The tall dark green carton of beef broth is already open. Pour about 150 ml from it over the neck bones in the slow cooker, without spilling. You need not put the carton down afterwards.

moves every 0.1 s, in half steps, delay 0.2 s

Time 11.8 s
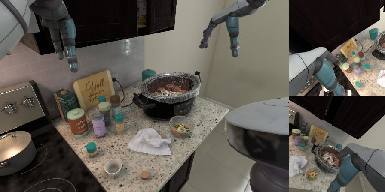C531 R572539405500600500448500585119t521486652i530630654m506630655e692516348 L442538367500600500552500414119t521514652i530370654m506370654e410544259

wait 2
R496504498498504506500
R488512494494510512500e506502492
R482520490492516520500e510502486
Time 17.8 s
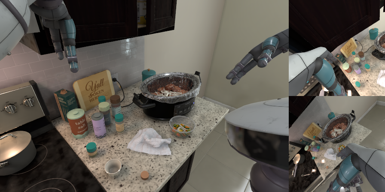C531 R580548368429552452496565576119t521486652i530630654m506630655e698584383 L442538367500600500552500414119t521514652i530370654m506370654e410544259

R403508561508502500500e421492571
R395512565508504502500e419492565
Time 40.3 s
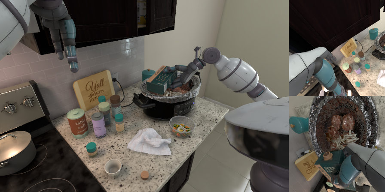C531 R532591454400507496506599510051t520523653i530593655m506594655e668616403 L442539367500600500552500414119t521514652i530370654m506370654e410544259

hold
hold
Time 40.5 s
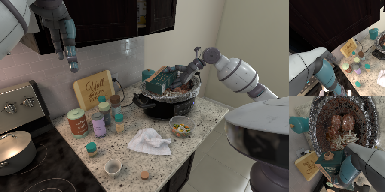C531 R532591454400507496506599510051t520523653i530593655m506594655e668616403 L442539367500600500552500414119t521514652i530370654m506370654e410544259

hold
hold
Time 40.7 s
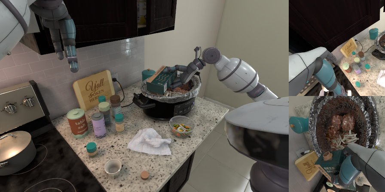C531 R532591454400507496506599510051t520523653i530593655m506594655e668616403 L442539367500600500552500414119t521514652i530370654m506370654e410544259

hold
hold
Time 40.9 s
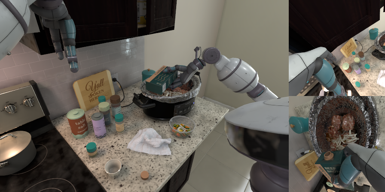C531 R532591454400507496506599510051t520523653i530593655m506594655e668616403 L442539367500600500552500414119t521514652i530370654m506370654e410544259

hold
hold
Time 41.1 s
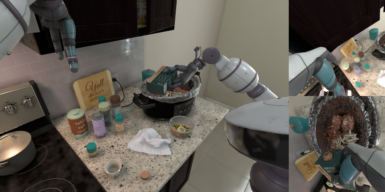C531 R532591454400507496506599510051t520523653i530593654m506594655e668616403 L442539367500600500552500414119t521514652i530370654m506370654e410544259

hold
hold
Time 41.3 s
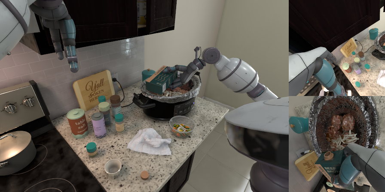C531 R532591454400507496506599510051t520523653i530593655m506594655e668616403 L442539367500600500552500414119t521514652i530370654m506370654e410544259

hold
hold
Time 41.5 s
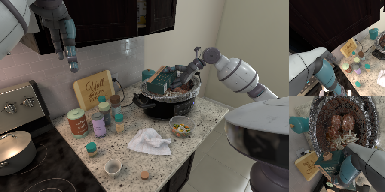C531 R532591454400507496506599510051t520523653i530593654m506594655e668616403 L442539367500600500552500414119t521514652i530370654m506370654e410544259

hold
hold
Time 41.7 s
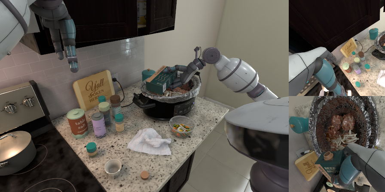C531 R532591454400507496506599510051t520523653i530593655m506594655e668616403 L442539367500600500552500414119t521514652i530370654m506370654e410544259

hold
hold
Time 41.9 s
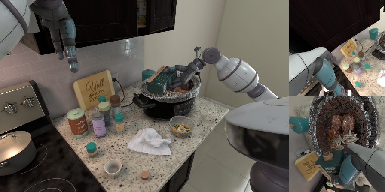C531 R532591454400507496506599510051t520523653i530593654m506594655e668616403 L442539367500600500552500414119t521514652i530370654m506370654e410544259

hold
hold
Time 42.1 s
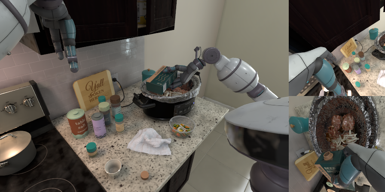C531 R532591454400507496506599510051t520523653i530593655m506594655e668616403 L442539367500600500552500414119t521514652i530370654m506370654e410544259

hold
hold
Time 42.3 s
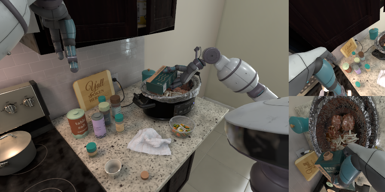C531 R532591454400507496506599510051t520523653i530593654m506594655e668616403 L442539367500600500552500414119t521514652i530370654m506370654e410544259

hold
hold
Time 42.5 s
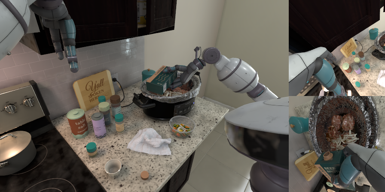C531 R532591454400507496506599510051t520523653i530593655m506594655e668616403 L442539367500600500552500414119t521514652i530370654m506370654e410544259

hold
hold
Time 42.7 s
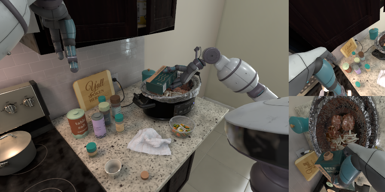C531 R532591454400507496506599510051t520523653i530593654m506594655e668616403 L442539367500600500552500414119t521514652i530370654m506370654e410544259

hold
hold
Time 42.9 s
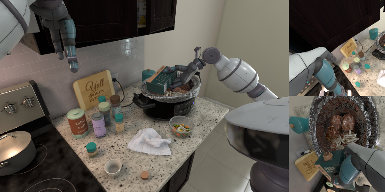C531 R532591454400507496506599510051t520523653i530593655m506594655e668616403 L442539367500600500552500414119t521514652i530370654m506370654e410544259

hold
hold
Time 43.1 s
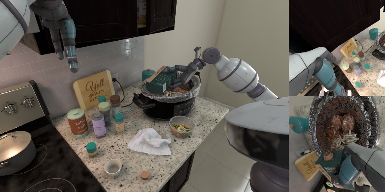C531 R532591454400507496506599510051t520523653i530593654m506594655e668616403 L442539367500600500552500414119t521514652i530370654m506370654e410544259

hold
hold
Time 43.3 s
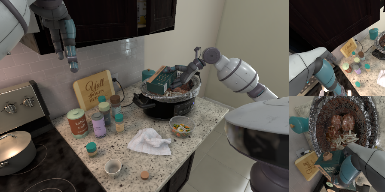C531 R532591454400507496506599510051t520523653i530593655m506594655e668616403 L442539367500600500552500414119t521514652i530370654m506370654e410544259

hold
hold
